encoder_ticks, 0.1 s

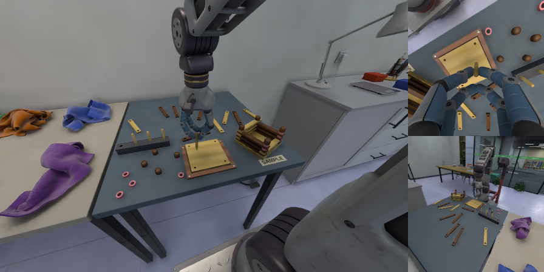R joints -10 -6 123 0 63 -50, 662 60 113, 1 0 -100, 50 87 1, 4, tips 18 -10 146, 18 11 146, -18 5 146, -18 -5 146. Torso joints 192. Base. Head -20 39. Camera 330 161 375, 73 -27 -63, -34 -94 0
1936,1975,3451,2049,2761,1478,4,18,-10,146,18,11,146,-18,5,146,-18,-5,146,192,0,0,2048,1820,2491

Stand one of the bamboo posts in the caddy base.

2021,1929,3496,2044,2765,1396,0,18,-1,142,18,-3,140,-18,-9,139,-18,9,139,192,0,0,2048,1820,2491
